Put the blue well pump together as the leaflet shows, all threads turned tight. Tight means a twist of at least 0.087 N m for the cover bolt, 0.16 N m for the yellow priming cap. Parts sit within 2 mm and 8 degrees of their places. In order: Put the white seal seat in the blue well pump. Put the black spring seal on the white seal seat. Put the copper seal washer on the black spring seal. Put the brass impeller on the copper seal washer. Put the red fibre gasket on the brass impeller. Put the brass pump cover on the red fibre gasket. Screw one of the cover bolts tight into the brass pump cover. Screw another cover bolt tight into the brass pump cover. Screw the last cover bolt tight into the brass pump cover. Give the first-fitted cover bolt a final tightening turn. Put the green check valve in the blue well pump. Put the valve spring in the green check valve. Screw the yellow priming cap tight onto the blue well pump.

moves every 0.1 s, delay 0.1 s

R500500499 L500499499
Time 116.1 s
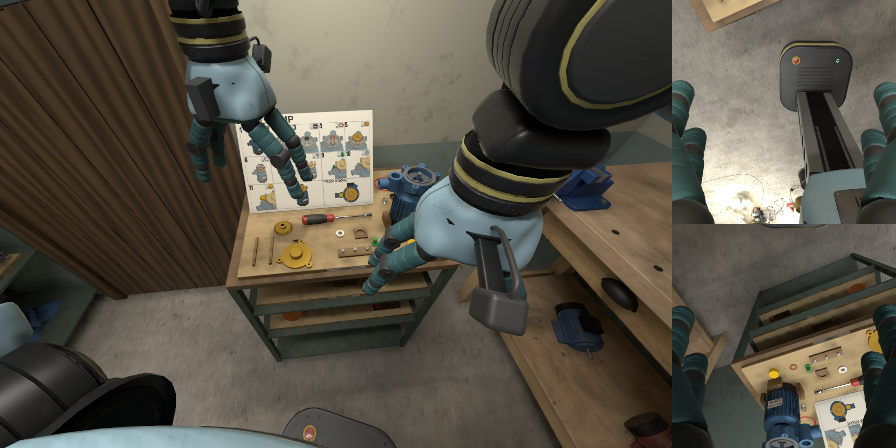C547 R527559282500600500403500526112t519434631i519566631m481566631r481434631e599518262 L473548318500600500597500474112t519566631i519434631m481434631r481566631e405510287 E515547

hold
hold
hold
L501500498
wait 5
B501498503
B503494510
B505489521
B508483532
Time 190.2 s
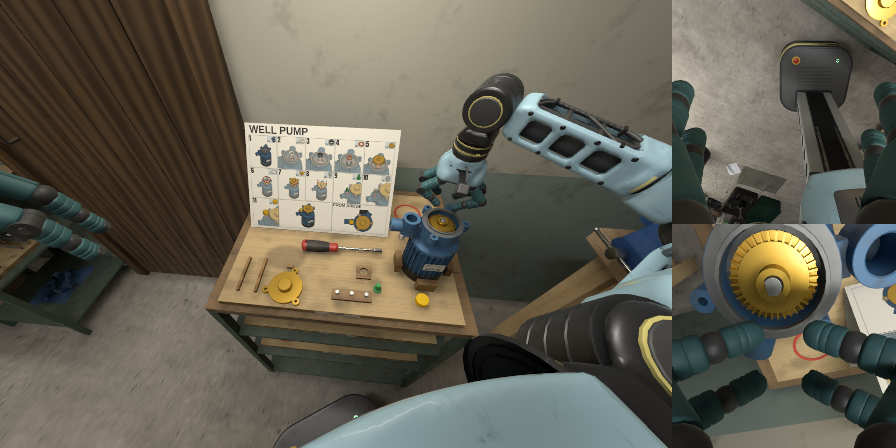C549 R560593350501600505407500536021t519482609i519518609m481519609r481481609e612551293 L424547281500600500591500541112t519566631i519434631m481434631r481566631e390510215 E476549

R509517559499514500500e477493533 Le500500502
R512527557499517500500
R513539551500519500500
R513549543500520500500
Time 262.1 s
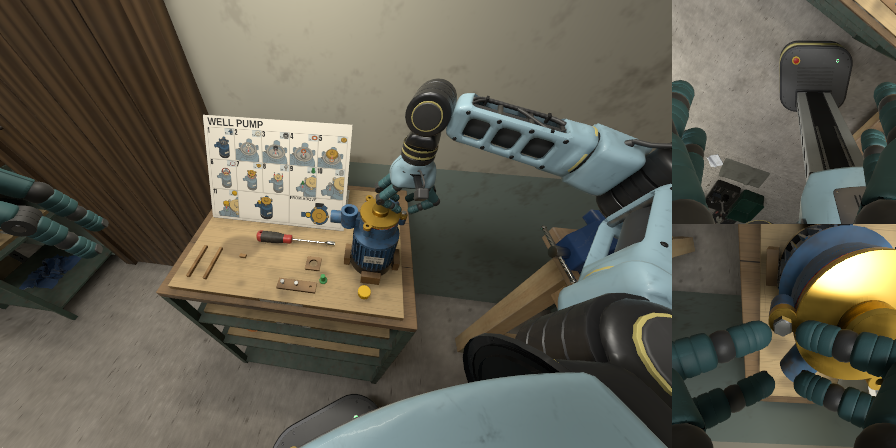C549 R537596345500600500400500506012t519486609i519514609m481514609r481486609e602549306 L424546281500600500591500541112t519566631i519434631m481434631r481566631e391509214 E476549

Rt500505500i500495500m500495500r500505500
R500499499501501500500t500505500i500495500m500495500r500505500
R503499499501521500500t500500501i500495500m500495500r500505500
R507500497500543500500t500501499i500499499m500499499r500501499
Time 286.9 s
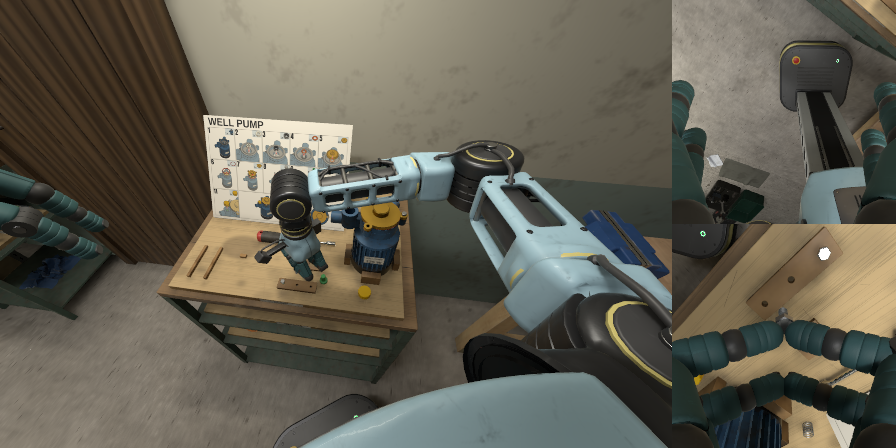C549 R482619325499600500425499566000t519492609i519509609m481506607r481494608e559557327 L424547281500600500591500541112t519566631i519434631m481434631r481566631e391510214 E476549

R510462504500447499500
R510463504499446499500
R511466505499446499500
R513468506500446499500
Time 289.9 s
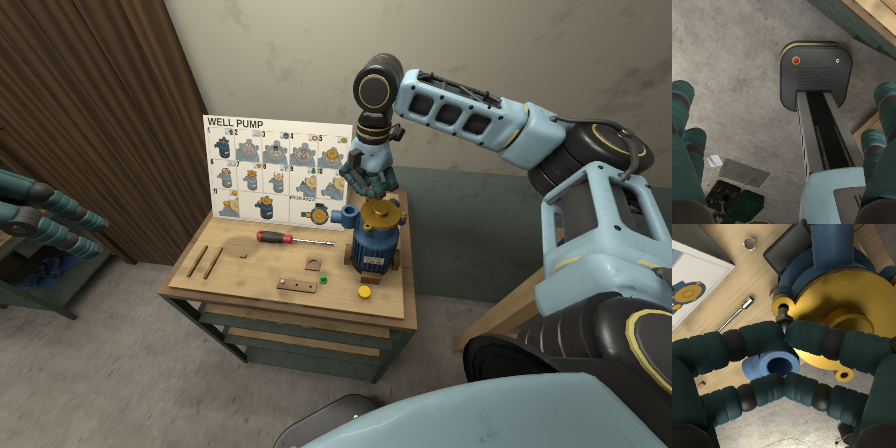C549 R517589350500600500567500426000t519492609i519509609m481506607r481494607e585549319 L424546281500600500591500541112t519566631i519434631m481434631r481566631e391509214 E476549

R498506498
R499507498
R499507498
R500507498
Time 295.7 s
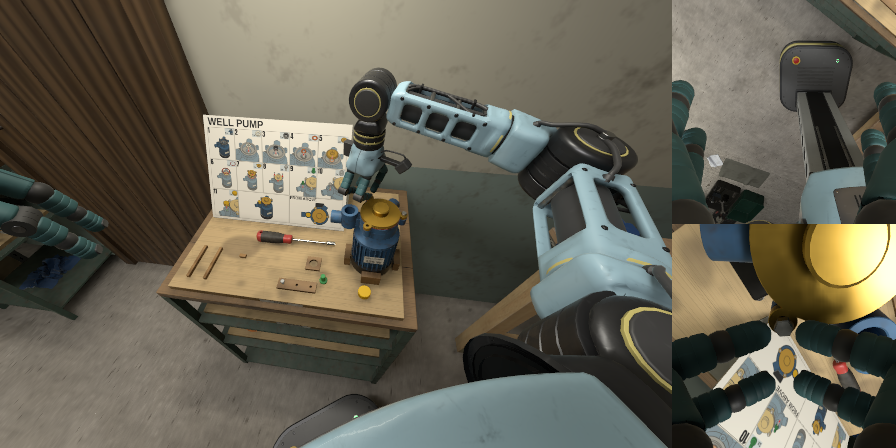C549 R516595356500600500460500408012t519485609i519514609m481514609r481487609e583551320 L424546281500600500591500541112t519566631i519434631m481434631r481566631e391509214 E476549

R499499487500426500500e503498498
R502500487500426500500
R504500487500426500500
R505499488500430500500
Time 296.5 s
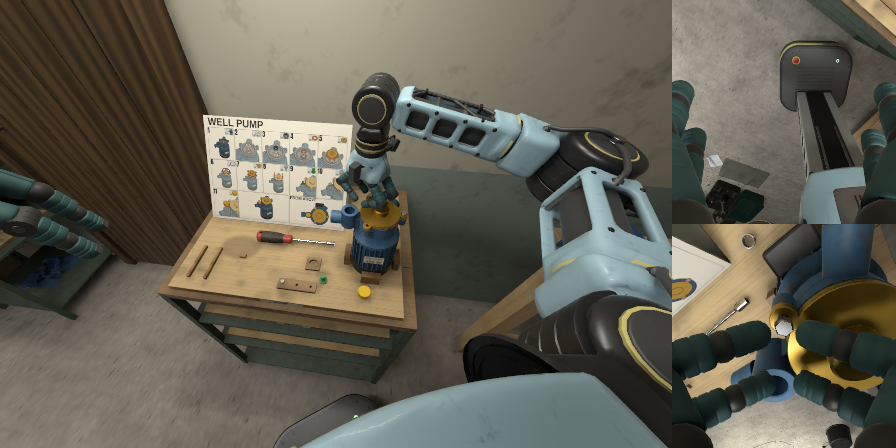C549 R517595350500600500574500433012t519485609i519514609m481514609r481487609e586551319 L424546281500600500591500541112t519566631i519434631m481434631r481566631e391509214 E476549

hold
hold
Rt500505500i500495500m500495500r500505500
hold
R501500499t500505500i500495500m500495500r500505500
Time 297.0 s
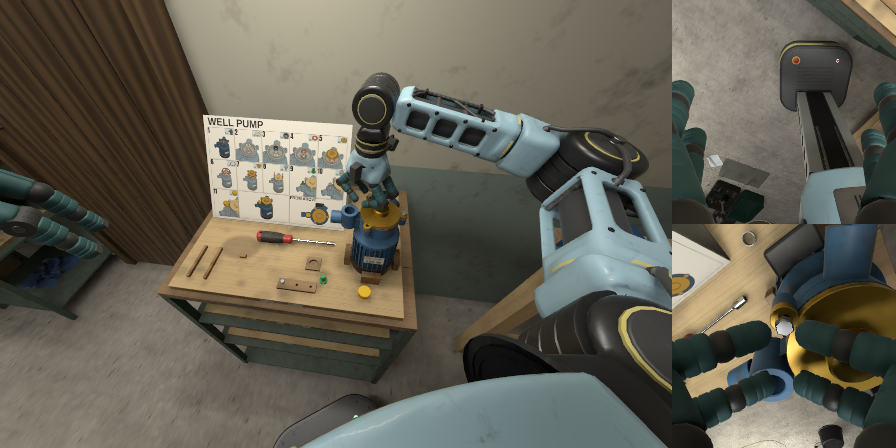C549 R517595350500600500575500433008t519488609i519512609m481512609r481489609e586551319 L424546281500600500591500541112t519566631i519434631m481434631r481566631e391509214 E476549

Rt500505500i500495500m500495500r500505500
Rt500505500i500499500m500495500r500505500
Rt500501499i500498499m500499499r500501499
R500501499500504500500t500502497i500496496m500497497r500502497
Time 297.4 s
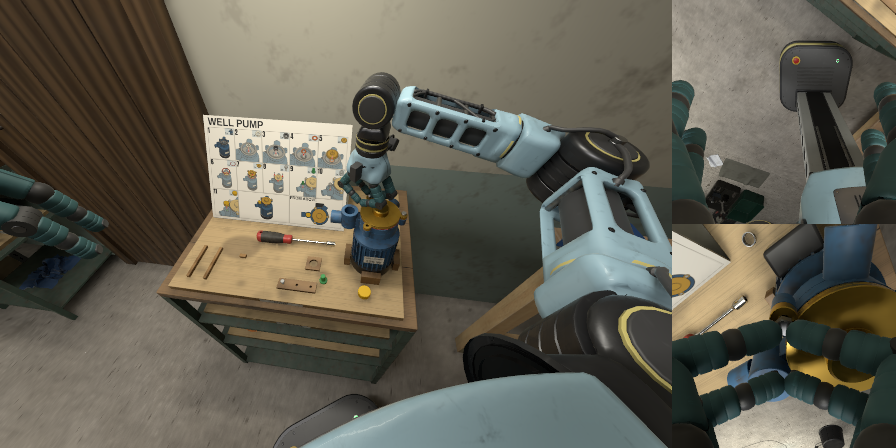C549 R517595350500600500575500433001t519492610i519509610m481507610r481494609e586551319 L424546281500600500591500541112t519566631i519434631m481434631r481566631e391509214 E476549

R498501501500522500500
R496500505501544500500t500504498i500494497m500496497r500504498
R495500508501561500500i500495498e493497503
R496500510501570500500
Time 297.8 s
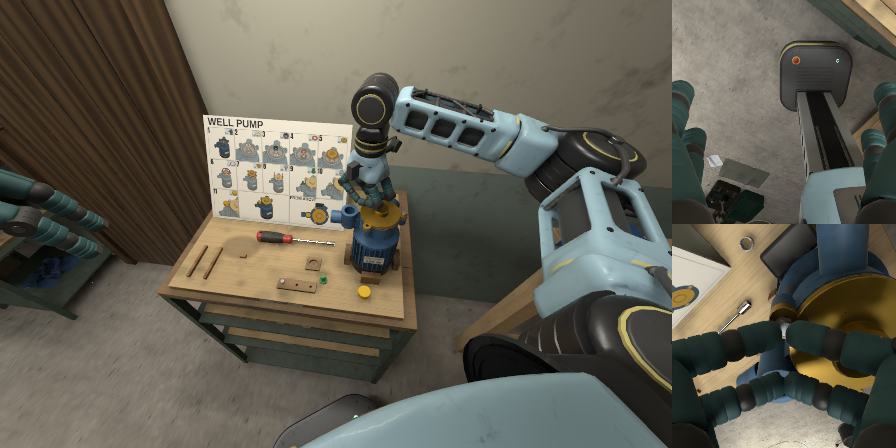C549 R516595351500600500555500416001t519492609i519509609m481506608r481494608e585551319 L424546281500600500591500541112t519566631i519434631m481434631r481566631e391509214 E476549

R498500510500572500500t500504497i500493496m500496497r500504497
R501500511500574501500
R503500510500574501500t500505496i500492495m500494496r500505496
R505500510501574500500e499498500
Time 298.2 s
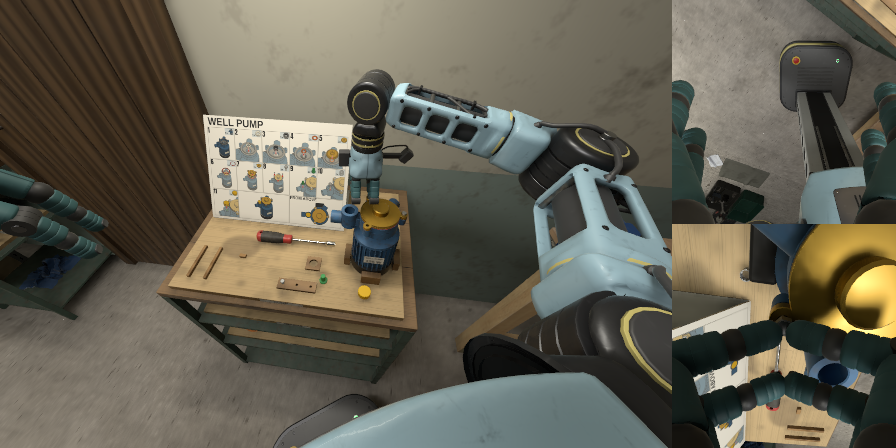C549 R516595355500600500480500402001t519492609i519509609m481506608r481494608e583551320 L424546281500600500591500541112t519566631i519434631m481434631r481566631e391509214 E476549

R507500509500574500500t500506496i500491495m500493496r500506496
R509500507500574500500t500507495i500491494m500493495r500507495
R511500505500575500500
R512500503501575500500i500490492m500492494r500508494
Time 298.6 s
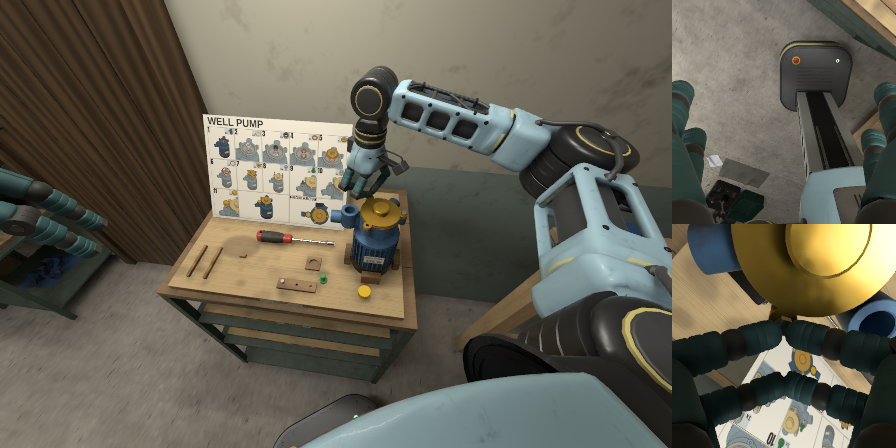C549 R518595358500600500416500446001t519491609i519509609m481505608r481494608e584550320 L424546281500600500591500541112t519566631i519434631m481434631r481566631e391509214 E476549

R512500501501575500500
R512500498501574500500e509499495
R512500496500574500500e509498495
R511500494500574500500e510497494
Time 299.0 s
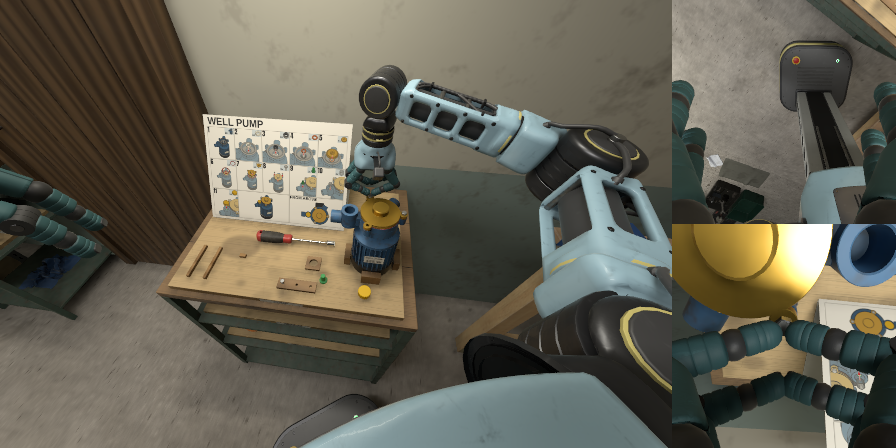C549 R521595358500600500403500523001t519492609i519509609m481505608r481495608e587550318 L424546281500600500591500541112t519566631i519434631m481434631r481566631e391509214 E476549

R510500492500574500500
R508500490500574500500
R506500488500574500500
R504500488500571500500
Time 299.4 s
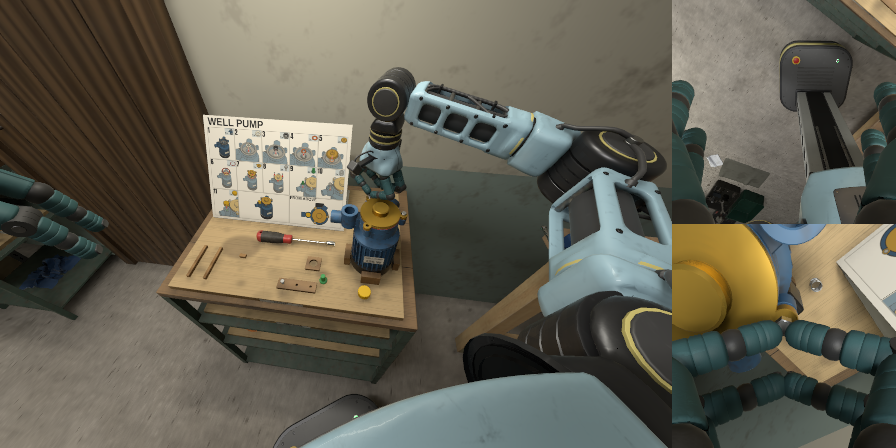C549 R524595356500600500448500586001t519492609i519509609m481505608r481495608e590550316 L424546281500600500591500541112t519566631i519434631m481434631r481566631e391509214 E476549

R502500491500552500500
R501500494500531500500
hold
hold
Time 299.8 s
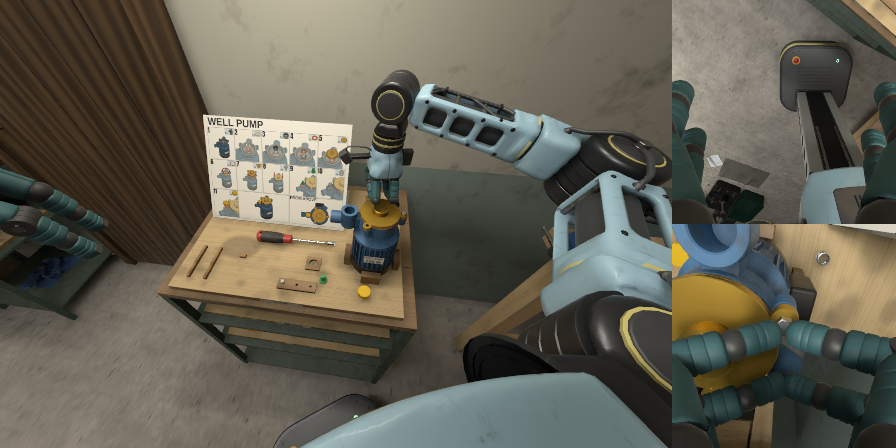C549 R525595354500600500498500600001t519492609i519509609m481505608r481495608e591551316 L424546281500600500591500541112t519566631i519434631m481434631r481566631e391509214 E476549

hold
hold
R500500499500499500500t500506496i500492495m500494496r500506496
R500500500500494500500t500502499i500497499m500498499r500502499
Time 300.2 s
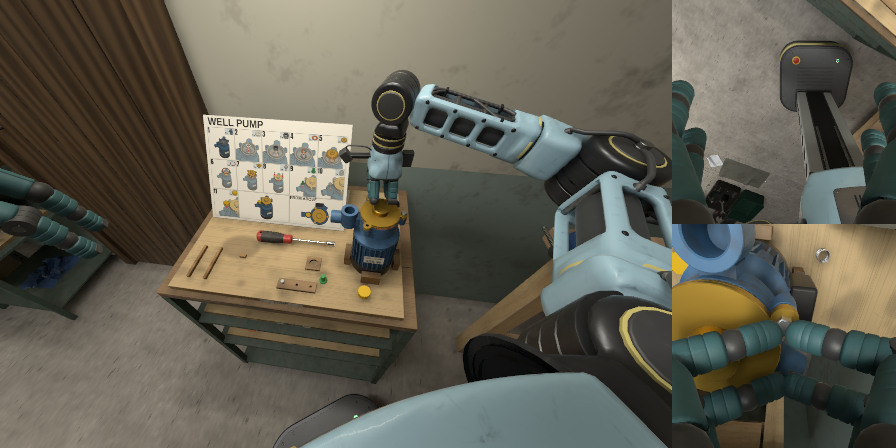C549 R525595353500600500502500600001t519492609i519509609m481505608r481495608e591551315 L424546281500600500591500541112t519566631i519434631m481434631r481566631e391509214 E476549

R500500503500474500500t500499500i500501500m500501500r500499500e496496502
R499500507500453500500t500496500i500504500m500503500r500497500
R497500509500435500500t500494500i500506500m500505499r500495499
R494500509500427500500i500506500m500506500r500494500
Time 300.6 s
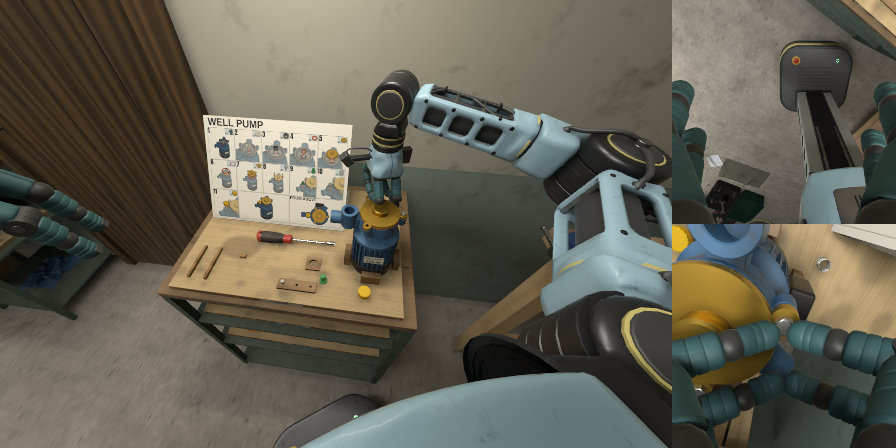C549 R525596355500600500464500593007t519488609i519512609m481509608r481491608e590550316 L424546281500600500591500541112t519566631i519434631m481434631r481566631e391509214 E476549

R492500508500424500500i500503500
R490499507501423500500m500503501r500497501
R489499505501423500500r500498501e489499506
R488499502501422500500i500499500e489498506
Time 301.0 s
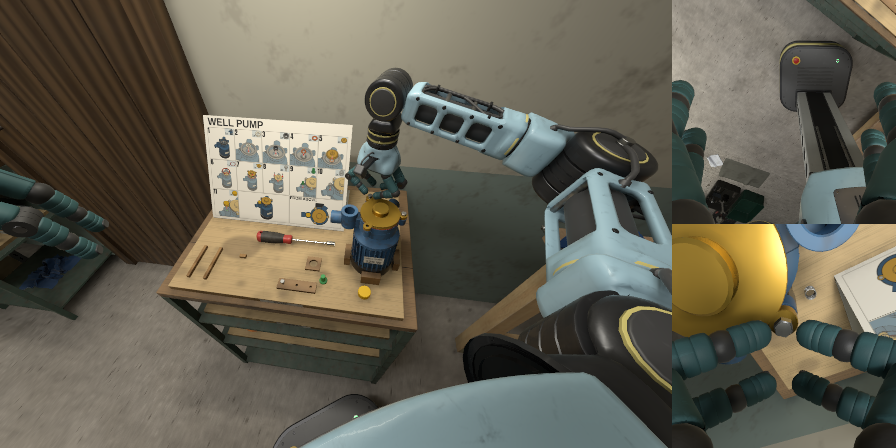C549 R522596358500600500407500537013t519486609i519515609m481513609r481487609e587551318 L424546281500600500591500541112t519566631i519434631m481434631r481566631e391509214 E476549

R488499499500422500500m500501500e489499506
R488499497500422500500e490499505
R489499494500422500500e492499504
R490500492500422500500
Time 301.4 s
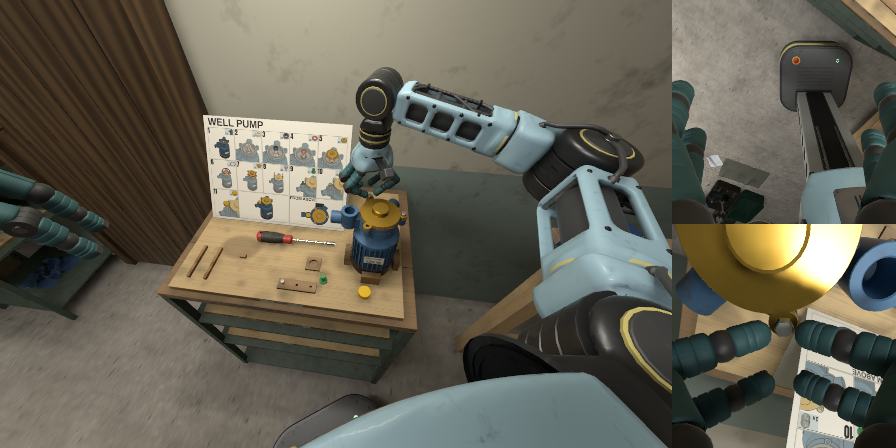C549 R518595358500600500410500456012t519486609i519514609m481514609r481486609e584550319 L424546281500600500591500541112t519566631i519434631m481434631r481566631e391509214 E476549

R491500490500422500500
R493500489500423500500
R495499487500423500500
R498499487500426500500e502500499
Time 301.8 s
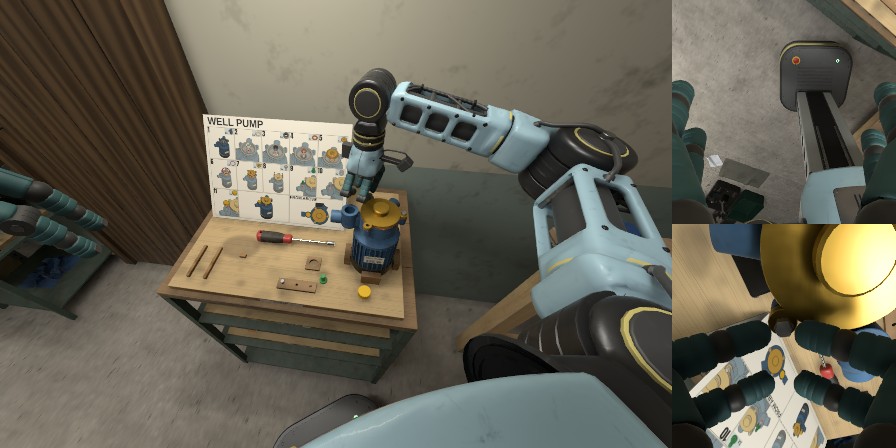C549 R516595355500600500473500404012t519486609i519514609m481514609r481486609e583551320 L424546281500600500591500541112t519566631i519434631m481434631r481566631e391509214 E476549

R500499490500446500500e502499499
R501500494500468500500e502499499
Re500500500
hold
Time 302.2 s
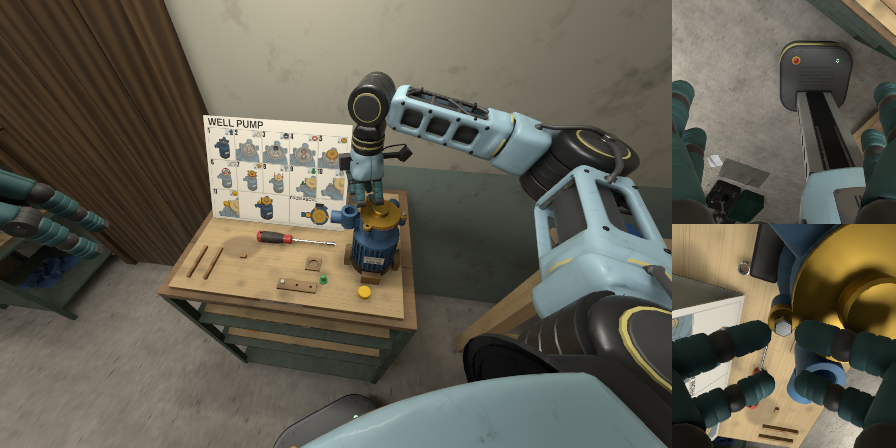C549 R516596353500600500519500402012t519486609i519514609m481514609r481486609e584551320 L424546281500600500591500541112t519566631i519434631m481434631r481566631e391509214 E476549

hold
hold
R500499499500502500500t500505500i500495500m500495500r500505500
R500499499500504500500
Rt500505500i500495500m500495500r500505500
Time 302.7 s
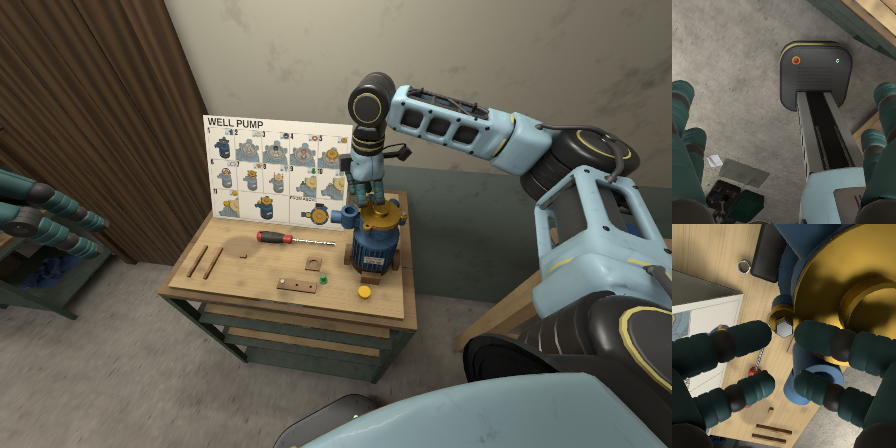C549 R516596353500600500520500402007t519488609i519512609m481512609r481488609e584551320 L424546281500600500591500541112t519566631i519434631m481434631r481566631e391509214 E476549

R500499499500506500500t500505500i500495500m500495500r500505500
R500499503500524500500t500501500i500500499m500495500r500505500
R501499506500546500500t500501499i500498499m500499499r500501499
R502500509500564500500t500503497i500496497m500498497r500502497e497499501
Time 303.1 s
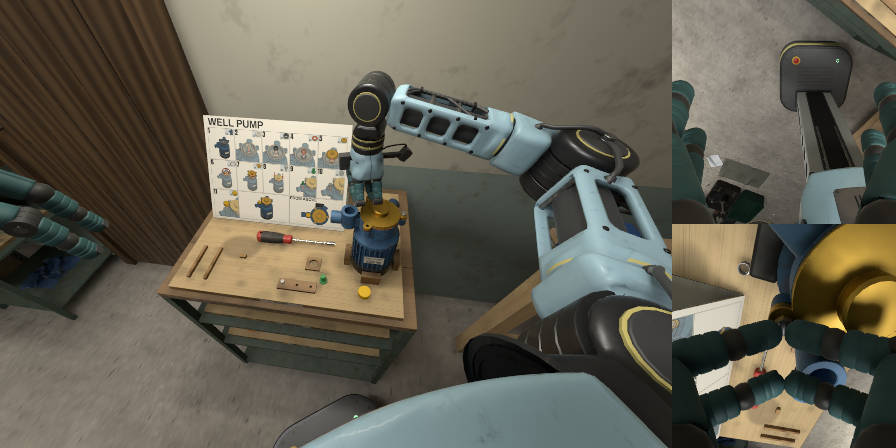C549 R515595353500600500506500400001t519491610i519509609m481507609r481493610e583551320 L424546281500600500591500541112t519566631i519434631m481434631r481566631e391509214 E476549

R504500510501573500500e498498501
R507500510501576500500t500504497i500495497m500496497r500504497e500498500
R509500508501577500500i500494497e502499499
R511500506501577500500t500505497i500493496m500496497r500504497e504500498
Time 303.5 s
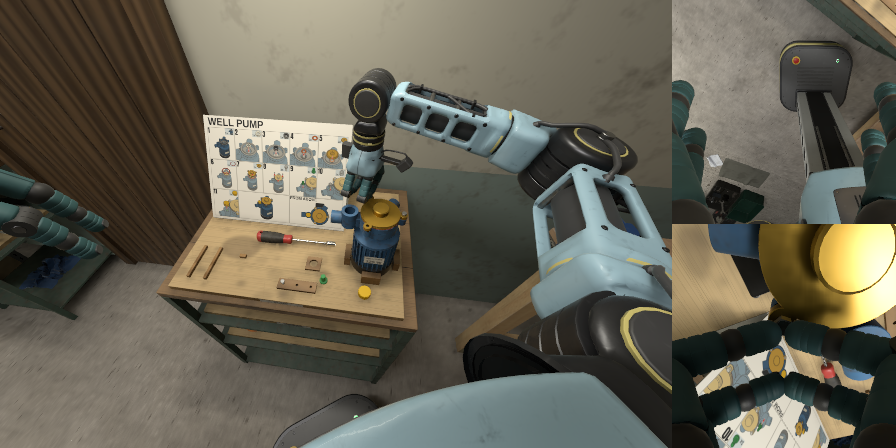C549 R517595356500600500435500424001t519491609i519508609m481506608r481494608e583550320 L424546281500600500591500541112t519566631i519434631m481434631r481566631e391509214 E476549

R512500504500577500500m500495497r500505497e506501497
R513500502500577500500e507499496
R513500499500577500500t500506495i500492494m500494496r500506496
R513500497501577500500
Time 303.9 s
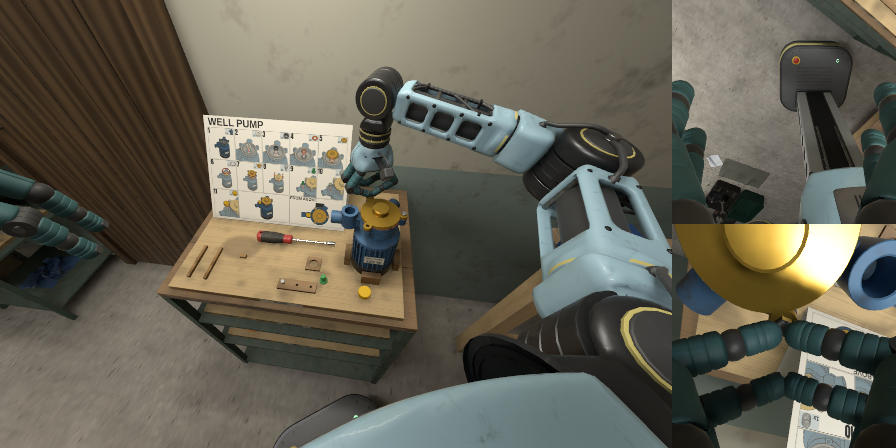C549 R520595358500600500400500497001t519491609i519508609m481506607r481494608e586550319 L424546281500600500591500541112t519566631i519434631m481434631r481566631e391509214 E476549

R512500494501577500500t500507495i500491493m500493495r500507495
R511500492501577500500
R509500490500577500500
R507500488500577500500e509499494
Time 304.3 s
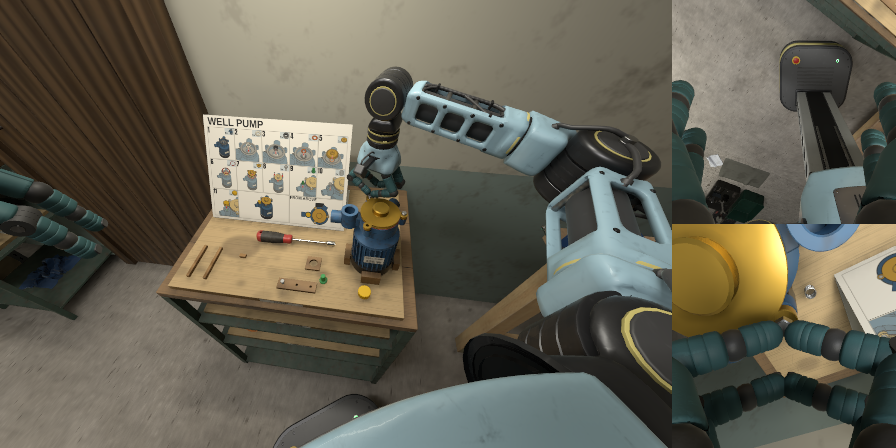C549 R524595357500600500430500572000t519492609i519508609m481506607r481495607e589550317 L424546281500600500591500541112t519566631i519434631m481434631r481566631e391509214 E476549

R505500487500574500500e508498495
R503500490500555500500
hold
hold
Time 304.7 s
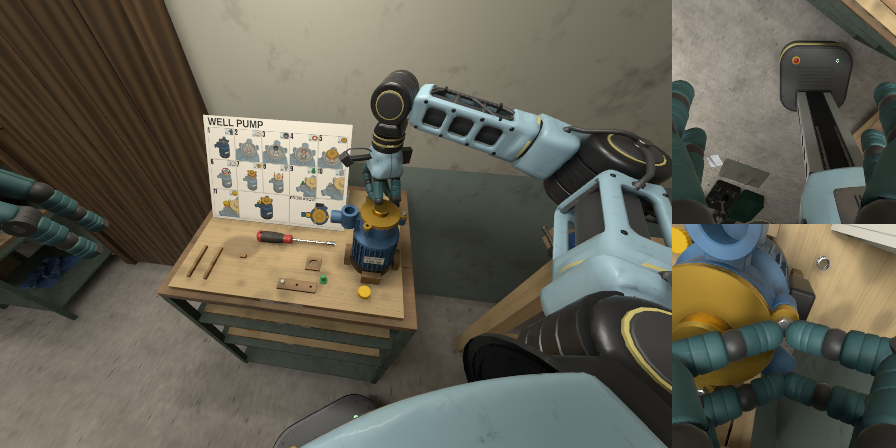C549 R525595354500600500495500600000t519492609i519509609m481506607r481495607e591550315 L424546281500600500591500541112t519566631i519434631m481434631r481566631e391509214 E476549

hold
hold
hold
R501500499500499500500t500505497i500492495m500495496r500505496
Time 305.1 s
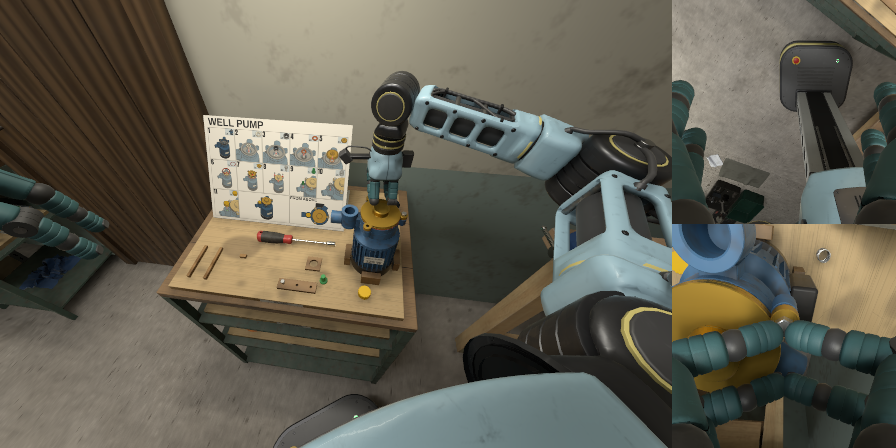C549 R525596353500600500502500600000t519492609i519508609m481506607r481495607e591550315 L424546281500600500591500541112t519566631i519434631m481434631r481566631e391509214 E476549

R501500500500495500500t500502499i500497499m500498499r500502499
R500500503500476500500t500499500i500501500m500501500r500499500
R499500506500455500500t500496500i500504500m500503500r500497500
R497500509500438500500t500494500i500506500m500505500r500495500
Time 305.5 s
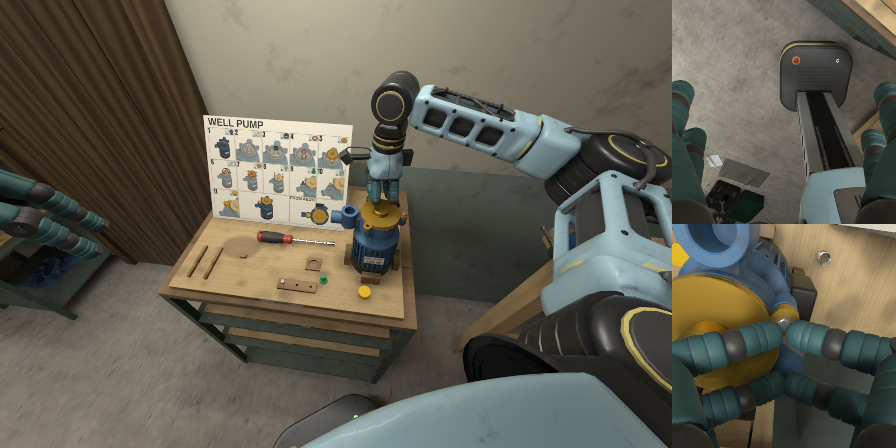C549 R525596354500600500483500598003t519491609i519509609m481507608r481493608e590551316 L424546281500600500591500541112t519566631i519434631m481434631r481566631e391509214 E476549

R495500509500430500500i500506500m500506500r500494500
R492499508500428500500i500503500m500505501r500495501e489499506
R491499506500427500500e490498506
R490499505500426500500e489497506
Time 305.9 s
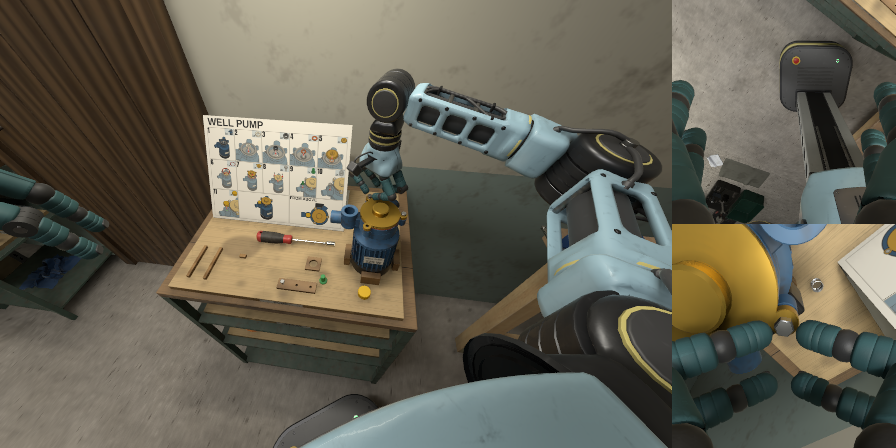C549 R523596357500600500420500560012t519486609i519514609m481513608r481487609e588551317 L424546281500600500591500541112t519566631i519434631m481434631r481566631e391509214 E476549

R489499503500426500500e489497506
R488500501500426500500
R488499498500426500500
R488499495500426500500
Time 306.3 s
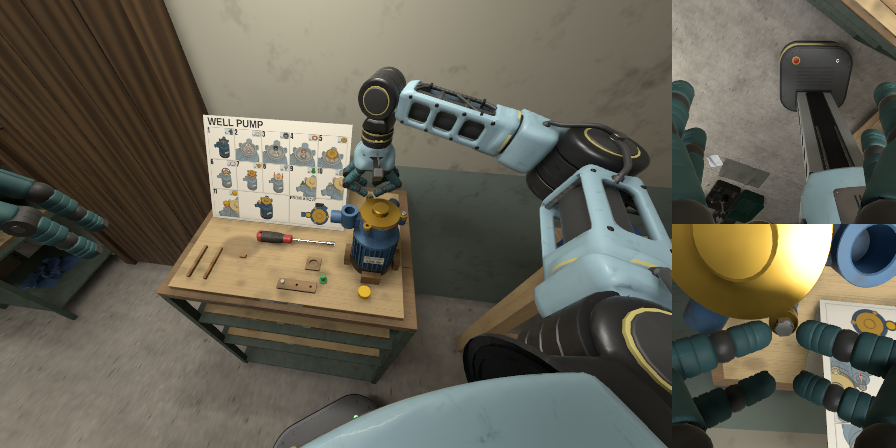C549 R519595358500600500401500484012t519486609i519514609m481513609r481487609e584550319 L424546281500600500591500541112t519566631i519434631m481434631r481566631e391509214 E476549

R489499493500426501500
R491499491500426501500
R493500490500426500500e497498501
R495500488500426500500
